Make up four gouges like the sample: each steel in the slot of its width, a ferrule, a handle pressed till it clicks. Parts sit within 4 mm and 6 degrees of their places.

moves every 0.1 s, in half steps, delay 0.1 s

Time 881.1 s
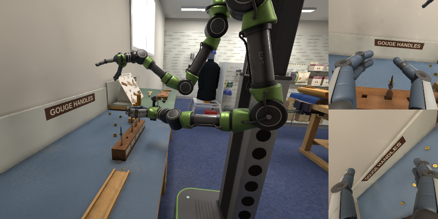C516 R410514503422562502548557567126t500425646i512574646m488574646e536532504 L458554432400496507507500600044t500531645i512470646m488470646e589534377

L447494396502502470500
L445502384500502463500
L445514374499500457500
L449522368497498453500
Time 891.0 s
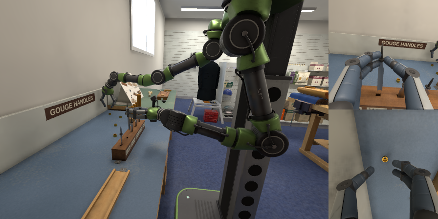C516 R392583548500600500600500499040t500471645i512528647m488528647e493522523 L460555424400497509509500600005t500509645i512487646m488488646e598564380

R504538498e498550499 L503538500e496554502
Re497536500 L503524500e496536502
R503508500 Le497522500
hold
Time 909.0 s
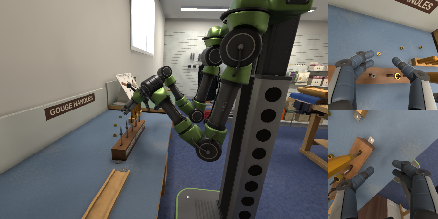C516 R483568491496600500581503558040t500471645i512528646m488528646e558577500 L448558449436574523513481597040t500529646i512472646m488472646e540575398

R460534573507518505500 L429560599487500456500
R466526554505514503500 L436562599487500459500
R478514534 L441560596488500462500
L445556591488500465500
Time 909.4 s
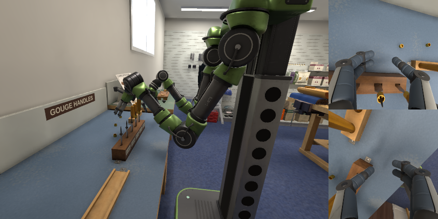C516 R477574503494600504586503550040t500471645i512528646m488528646e558577501 L436568465457589516508486599040t500529646i512472646m488472646e522567409

L450552584490498466500
L453548579490498469500
L459546571489498470500
L465544566491498471500
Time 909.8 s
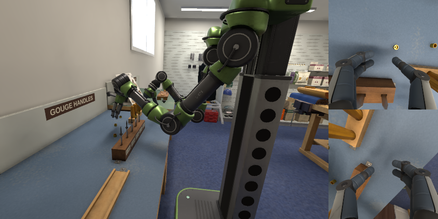C516 R476574505494600504587503549040t500471645i512528646m488528646e558577501 L427578481478597508505493600040t500529646i512472646m488472646e509556419

L469542557490498473500
L475540549491496474500
L483538537492496477500
L490534525494498478500
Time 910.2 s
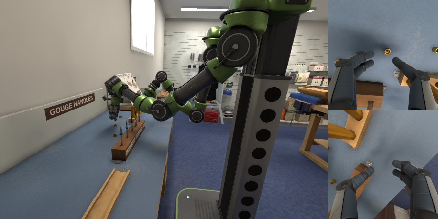C516 R476574505494600504587503549040t500471645i512528646m488528646e558577501 L423584489492600503502497600040t500529646i512472646m488472646e499544427

L496524512495498487500
hold
L501502498500500497500
L501498498
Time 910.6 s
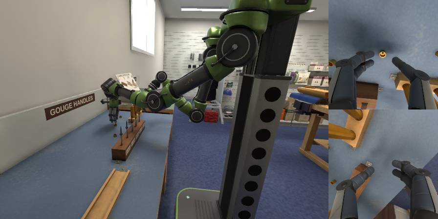C516 R476575505494600504587503549040t500471645i512528646m488528646e558577501 L422589492500600500501500600040t500529646i512472646m488472646e496539429

hold
hold
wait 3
R502498497
R501498496 L502496497
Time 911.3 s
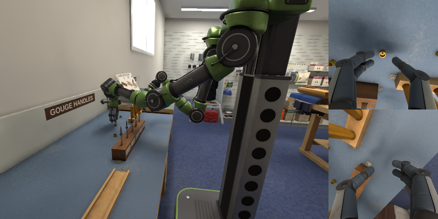C516 R476574505494600504587503549040t500471645i512528646m488528646e558577501 L422588492500600500502500600040t500529646i512472646m488472646e496538429

hold
hold
hold
L503516500t500496500i500503500m500504500
L504534501t500495500i500504500
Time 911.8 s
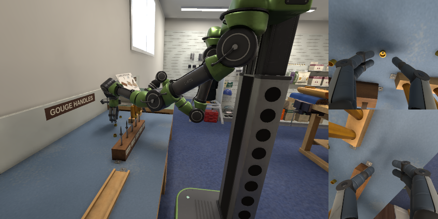C516 R476574504494600504587503549040t500471645i512528646m488528646e558577501 L422588491500600500502500600039t500529646i512472646m488472646e496538429

L504546501t500495500m500504500
L503544500t500495500i500504500m500504500
L504530498t500495500i500504500m500504500
Lt500495500m500504500
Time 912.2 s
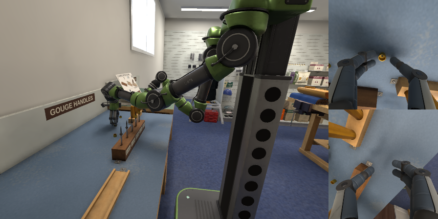C516 R476574504494600504587503549040t500471645i512528646m488528646e558577501 L422595492500600500502500600029t500523646i512477646m488477646e496539429

Lt500495500i500504500m500504500
L501498498t500495500i500504501m500504501
Lt500495500m500504500
Lt500495500i500504500m500505500
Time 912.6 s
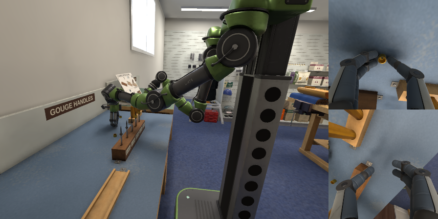C516 R476574504494600504587503549040t500471645i512528646m488528646e558577501 L422596492500600500502500600019t500517646i512481647m488481647e496539429

Lt500495500i500505500m500506500
Lt500495500i500506500
Lt500499500i500505500m500505500
Lt500497499i500502499m500502499
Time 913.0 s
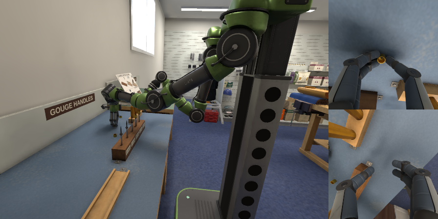C516 R476574504494600504587503549040t500471645i512528646m488528646e558577501 L422596492500600500502500600011t500513646i512485647m488486647e496539429

Lt500493497i500504498m500505498
Lt500488495i500507497m500507497
Li500507497
Li500509497m500509497
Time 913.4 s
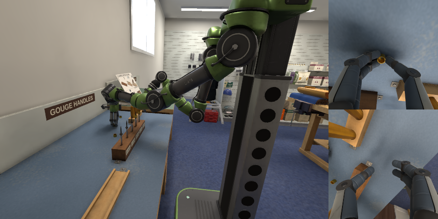C516 R476574504494600504587503549040t500471645i512528646m488528646e558577501 L422596492500600500502500600008t500511645i512485647m488486647e496539429

R502494497 L502496497
R502484497e500486500 L501486498e500484500
R501470498e500470500 L501470498e499468502
R503454500e497454500 L501450498e499452502
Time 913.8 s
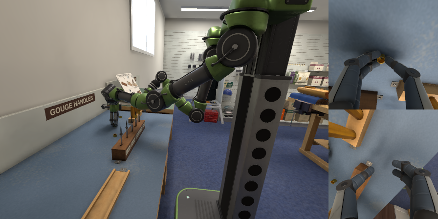C516 R476572504494600504587503549040t500471645i512528646m488528646e558576501 L422595492500600500501500600008t500511645i512485647m488487647e496537429

R503440500e492448501 L504436498e499446502
R504434498e490446500 L504434498e499444502
R501438498e492444501 L502438497e497444500
R501444498e497446500 L501444498e497442500
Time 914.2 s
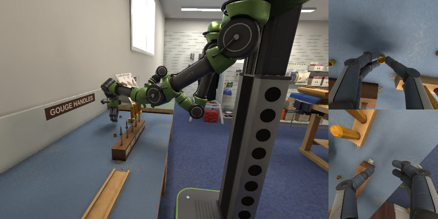C516 R476564504494600504587503549040t500471645i512528646m488528646e557567502 L422586492500600500502500600008t500511645i512485647m488487647e496529429

R501446498e497446500 L501446498e497442500
R501446498e498446499 L503446500e497444500
R501446498e500446500 L504446498e499444502
R501444498e497444500 L504444498e499444502
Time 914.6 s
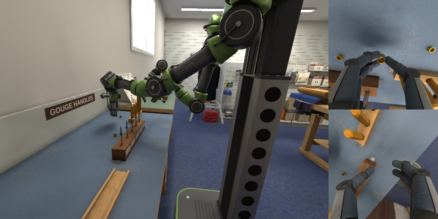C516 R476555504494600504587503549040t500471645i512528646m488528646e557558502 L422577492500600500501500600008t500511645i512485647m488487647e496520429

R501444498e500446500 L502444497e497442500
R502446497e500446500 L501444498e497442500
R502450497e503446500 L501450498e497442500
R502460497e508448499 L501458498e497444500
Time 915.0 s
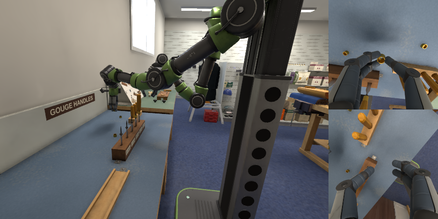C516 R476546504494600504587503549040t500471645i512528646m488528646e557549501 L422568492500600500502500600008t500511645i512485647m488487647e496511429

R503474500e508464499 Le497460500
hold
hold
hold
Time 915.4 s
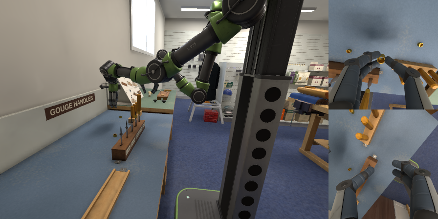C516 R476542504494600504587503550040t500471645i512528646m488528646e558545501 L422564492500600500501500600008t500511645i512485647m488487647e496506429

R478508506 L511492471498496499500
R452520515498498499500 L522488442498492496500
R423534526 L536486412498486496500
R404542535497496498500 L543484398498484496500
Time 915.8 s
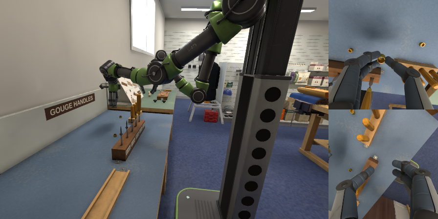C516 R472544506495600504587503550040t500471645i512528646m488528646e554544502 L424563487501600499499501600008t500511645i512485647m488487647e500513425

R393548539 L551482387498482496500
R391550542497496500500 L556480380498482496500
R390550544497496500500 L561478377497482498500
R390548544498494499500 L565476374497482498500
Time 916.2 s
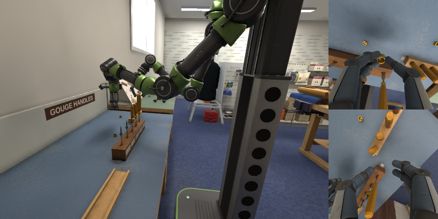C516 R454552513496600502586503552040t500471645i512528646m488528646e543541506 L432561468503600499489501599008t500511645i512485647m488487647e510526414

R389548541498492499500 L568476374497482498500
R392550538498490499500 L568476377497480498500
R400558537498490499500 L570478378497480500500
R410566539500488497500 L571478381497480500500
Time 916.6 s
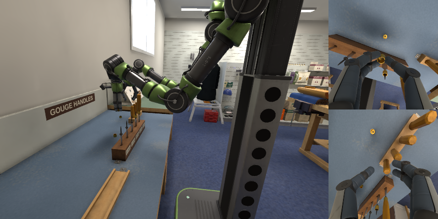C516 R436561520498600500583502555040t500471645i512528646m488528646e529535510 L442557448503600498478503598008t500511645i512486647m488487647e521536404

R425578540501486498500 L569482387497482500500
R438586542500482500500 L563488398497482500500
R452588539500482500500 L552502417498484503500
R462584539502482501500 L540512437498486503500
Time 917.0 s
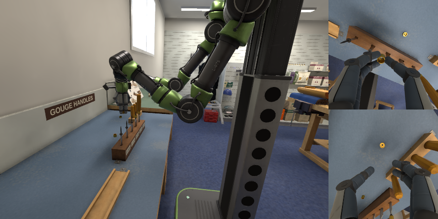C516 R423574526500600500578500562040t500471645i512528646m488528646e519528515 L453554430502600498468503595008t500511645i512486647m488487647e532541396

R473574530502484501500 L524512463499490502500
R483562520502488501500 L511506481
R493540510
R498520503500496500500
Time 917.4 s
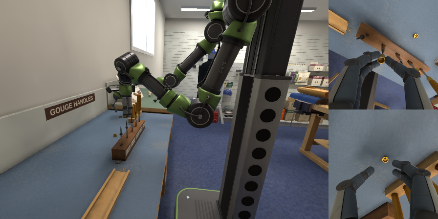C516 R419587531500600500573500569040t500471645i512528646m488528646e514523518 L457556424501600497463503593008t500511645i512486647m488487647e537542394

hold
hold
hold
hold
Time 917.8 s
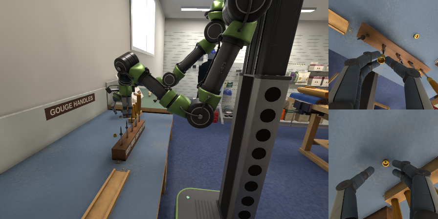C516 R418588532500600500572500570040t500471645i512528646m488528646e513522518 L457556424501600497463503593008t500511645i512486647m488487647e537542394

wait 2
L502500501
hold
Lm500510496
L501500498
hold
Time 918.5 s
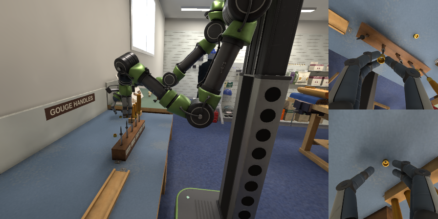C516 R418588532500600500572500569040t500471645i512528646m488528646e513522518 L457556424501600497463503593008t500511645i512486647m488487647e537542394

hold
L503500500
L502504501
L503506502
L502508504
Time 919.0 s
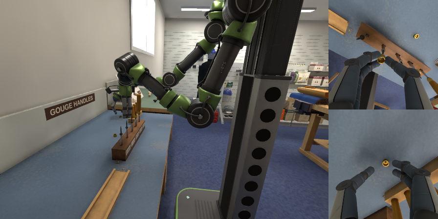C516 R418588532500600500572500569040t500471645i512528646m488528646e513522518 L457557424502600497463503593008t500511645i512486647m488487647e537542394

L503510502
L502512501
L503514500
L501514498
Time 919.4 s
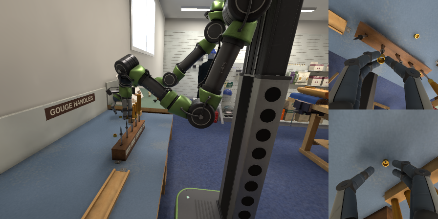C516 R418588532500600500572500569040t500471645i512528646m488528646e513522518 L457559425502600497463503593008t500511645i512486647m488487647e538543394

L501514498
L501512498
L503512500
L503512500
